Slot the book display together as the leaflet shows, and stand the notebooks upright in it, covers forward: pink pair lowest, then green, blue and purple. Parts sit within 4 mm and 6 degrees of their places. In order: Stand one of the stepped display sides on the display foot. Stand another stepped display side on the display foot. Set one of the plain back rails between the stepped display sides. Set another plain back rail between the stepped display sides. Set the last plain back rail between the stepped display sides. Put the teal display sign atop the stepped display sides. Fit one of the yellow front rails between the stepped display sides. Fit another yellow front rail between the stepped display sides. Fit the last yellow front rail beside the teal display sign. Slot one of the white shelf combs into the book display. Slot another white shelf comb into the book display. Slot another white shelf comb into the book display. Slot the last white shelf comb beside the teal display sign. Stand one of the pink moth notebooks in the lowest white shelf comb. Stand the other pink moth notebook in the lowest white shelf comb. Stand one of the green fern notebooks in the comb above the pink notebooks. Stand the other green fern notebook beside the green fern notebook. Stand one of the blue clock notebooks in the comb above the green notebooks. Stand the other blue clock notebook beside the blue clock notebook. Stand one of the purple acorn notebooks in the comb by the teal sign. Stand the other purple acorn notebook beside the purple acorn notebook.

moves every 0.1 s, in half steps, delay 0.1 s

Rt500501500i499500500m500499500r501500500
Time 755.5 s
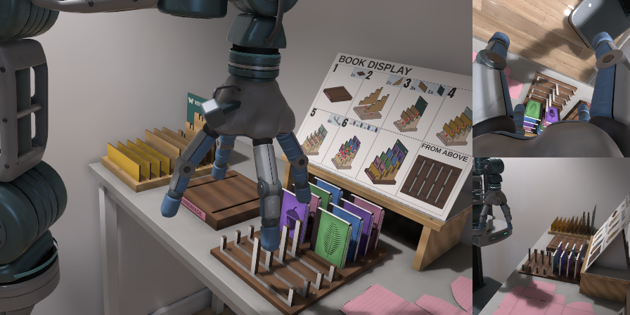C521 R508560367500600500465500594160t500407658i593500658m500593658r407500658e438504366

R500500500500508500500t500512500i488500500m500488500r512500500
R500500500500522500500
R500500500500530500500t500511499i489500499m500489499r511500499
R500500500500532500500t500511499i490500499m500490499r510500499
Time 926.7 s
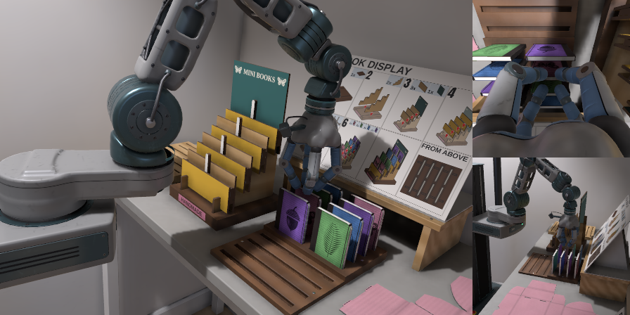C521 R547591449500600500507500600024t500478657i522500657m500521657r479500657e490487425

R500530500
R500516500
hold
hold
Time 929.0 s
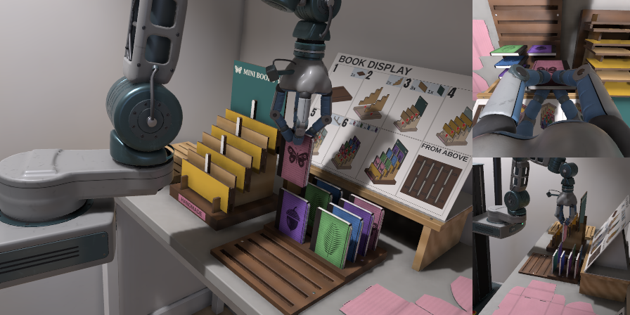C521 R536561450501600500508500600012t500485656i515500656m500515656r485500656e471482420

R403452523500502502500
R398466531
R397482541
R398496549
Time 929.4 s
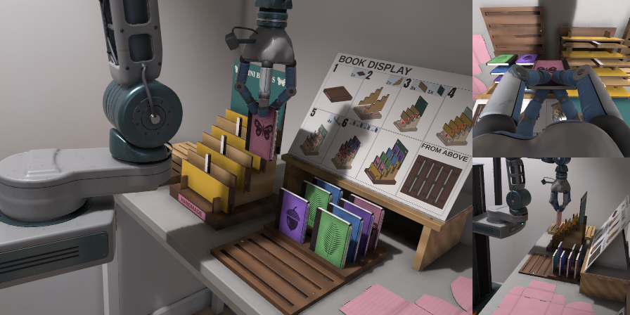C521 R516550455501600500509500600012t500485656i515500656m500515656r485500656e455482415

R399504555500500502500
R403510560
R409518562
R418528565
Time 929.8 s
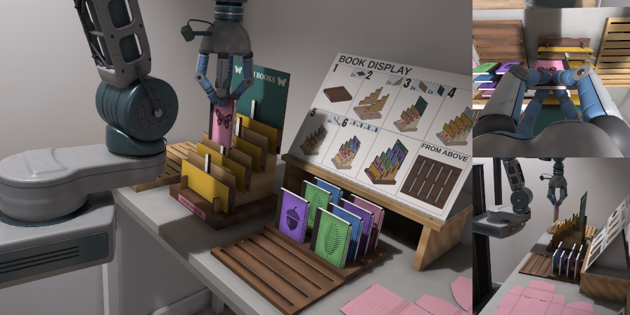C521 R495550466501600500509500600012t500485656i515500656m500515656r485500656e445485413

R439540564502500500500
R459550558
R481554546
R496552536
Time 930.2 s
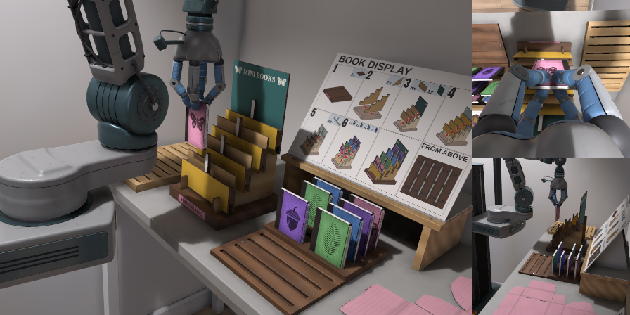C521 R482558479502600500509500600012t500485656i515500656m500515656r485500656e444485417

R504542523
R505532511502502500500
R504518502
R502506500
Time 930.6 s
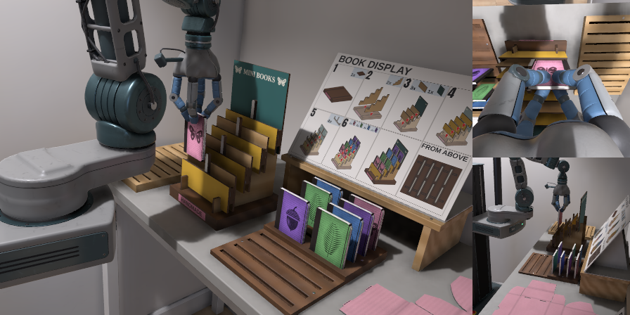C521 R481568484501600501510499600012t500485656i515500656m500515656r485500656e447483423

hold
hold
R502502500
R504506500
R506508501
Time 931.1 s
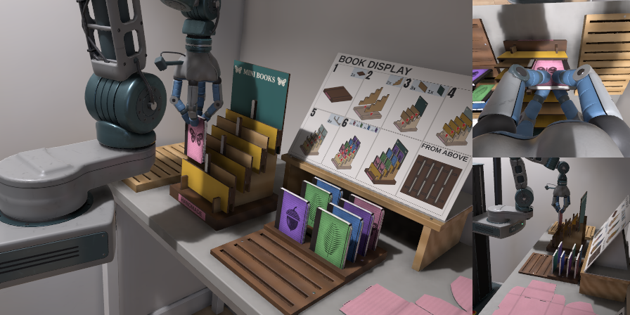C521 R482568484501600501510499600012t500485656i515500656m500515656r485500656e447483423

R508508501
R506510501
R502510500
R500510500
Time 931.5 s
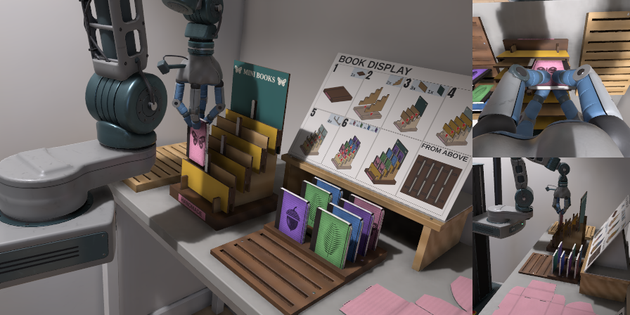C521 R483570484501600501510499600012t500485656i515500656m500515656r485500656e448483424

R500510498
R502512498
R502512500
R500510500
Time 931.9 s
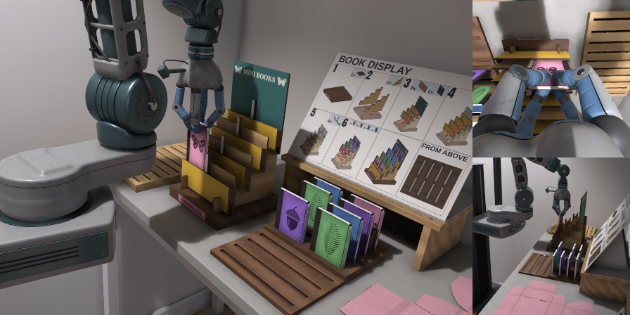C521 R483573484501600501510499600012t500485656i515500656m500515656r485500656e448482425

R498510500
R498512500
R500512500
R500510500
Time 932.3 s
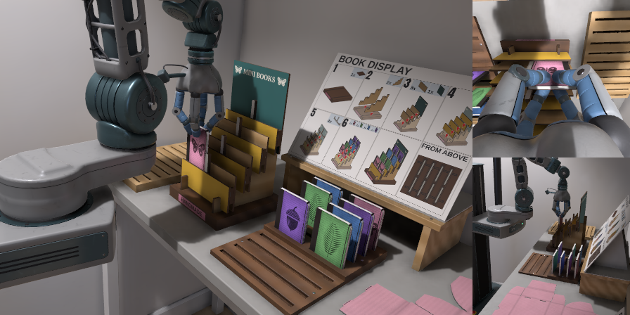C521 R483575484501600501510499600012t500485656i515500656m500515656r485500656e449482426

R500510500
R500512500
R500512500
R500510498
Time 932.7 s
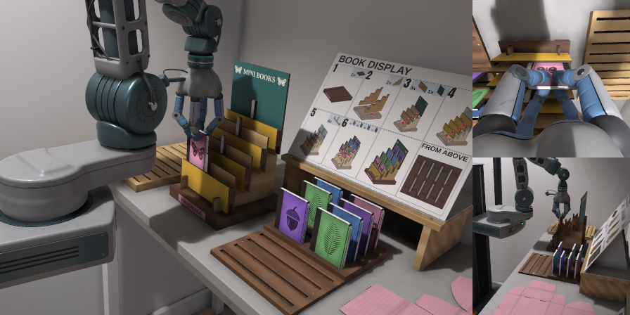C521 R483578484501600501510499600012t500485656i515500656m500515656r485500656e449482427

R500510500
R500506500
hold
hold
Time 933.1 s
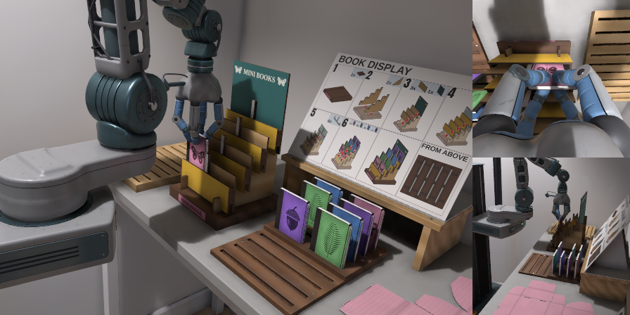C521 R483580484501600501510499600012t500485656i515500656m500515656r485500656e450482428

Rt500506497i488500494m500489494r512500494
Rt500502499i496500498m500496498r504500498
Rt500499500i501500500m500501500r499500500
Rt500497500i503500500m500503500r497500500
Rt500495500i505500500m500505500r495500500
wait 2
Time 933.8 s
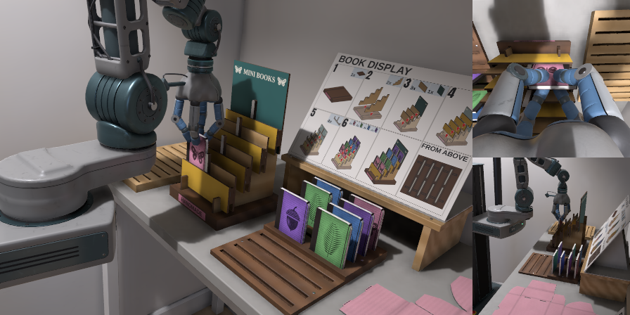C521 R483580484501600501510499600018t500481656i519500657m500519656r481500656e450482428

Rt500498500i502500500m500502500r498500500
R500498500t500498501i502500501m500502501r498500501
R498486498t500498501i502500501m500502501r498500501
R497472494m500502501r498500501
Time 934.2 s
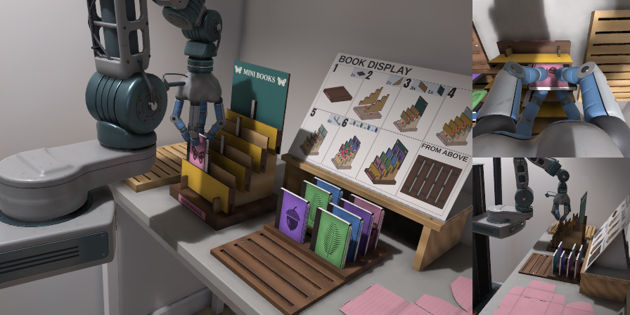C521 R483580484501600501510499600025t500478657i522500657m500522656r478500657e450482428

R508466485i502500500
R525466473t500499500
R547464459i501500500
R564458447
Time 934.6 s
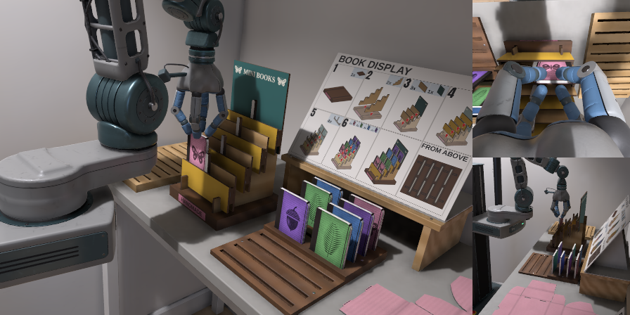C521 R485573481501600501510499600028t500476657i524500657m500523657r477500657e448483423

R577460440498498500500
R585466441
R589476443
R591486446
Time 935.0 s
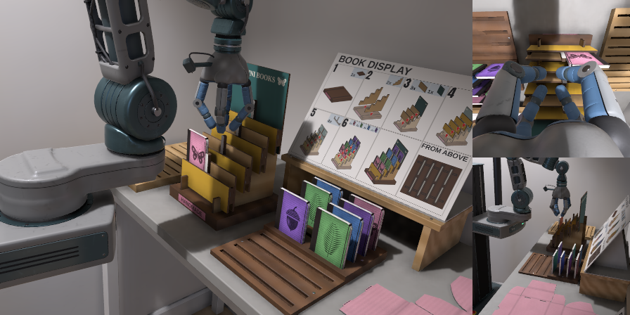C521 R501565469501600501509499600029t500476657i524500657m500524657r477500657e451483418

R594500450500500500500
R595512456
R597524462
R596532466498500500500
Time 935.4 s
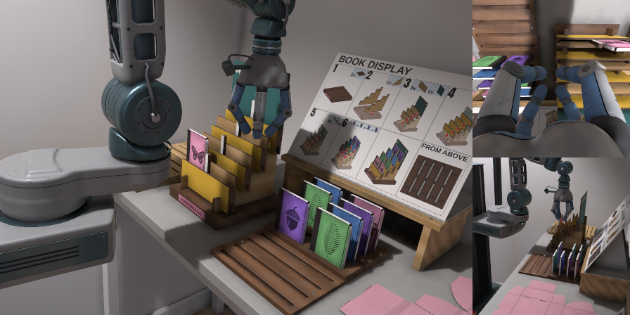C521 R523565458500600501509499600029t500476657i524500657m500524657r477500657e466482421

R598536469
R598538471
R598538473
R598538473500498498500
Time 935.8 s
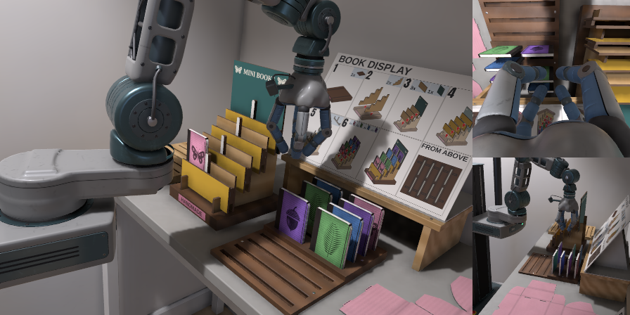C521 R541572452499600500508500600029t500476657i524500657m500524657r477500657e479483423

R597540475
R595542474
R589542478
R583540479
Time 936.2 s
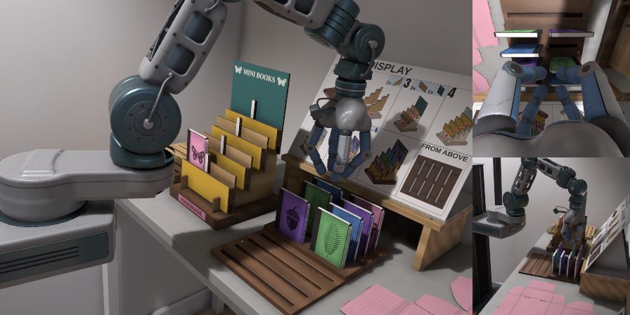C521 R562580446499600500507500600029t500476657i524500657m500524657r477500657e498491424

R570538482
R554534488
R531532495
R512532499
